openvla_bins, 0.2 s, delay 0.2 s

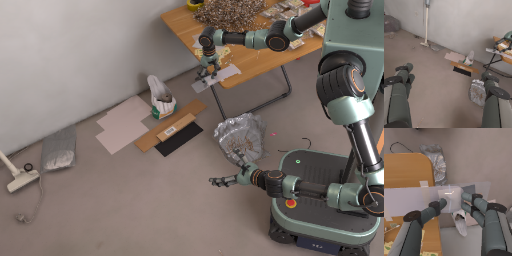R 90 -244 1927, 8 66 75, -87 41 -26, 27, tips 0 -11 145, 12 33 147, -12 34 147. L 123 142 1484, -65 -18 74, 58 -74 33, 126, tips 0 75 145, 12 -74 147, -12 -74 147. Camera 1853, -10 -66 -75

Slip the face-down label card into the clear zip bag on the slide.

128 128 128 128 128 128 73 128 127 129 128 128 128 128 128 128 128 128 128 128 128 128 255 128 128 128 128 128 128 128 128 128
